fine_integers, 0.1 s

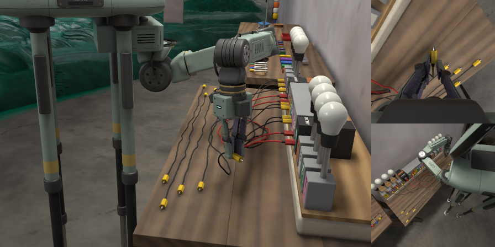R 324 -472 126, 3 -10 -99, -95 -31 0, 14. Base. Camera -55 -1389 588, 25 90 -37, 97 -26 2
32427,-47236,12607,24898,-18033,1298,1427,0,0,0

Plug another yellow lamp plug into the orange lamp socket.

34952,-46125,12907,26363,-16107,1348,0,12,-7,-4
